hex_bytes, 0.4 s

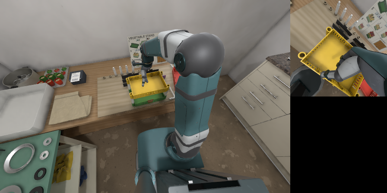R 5 543 460, 14 81 -58, -19 59 78, 12, tips 43 9 123, 19 30 99, 5 42 112. Base. Head -4 58. Camera 766, 0 84 54, 100 0 0

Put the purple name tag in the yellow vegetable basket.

59A905625817A67B3ADFE8217FF7FE8007FA7DE800800800800800800800800
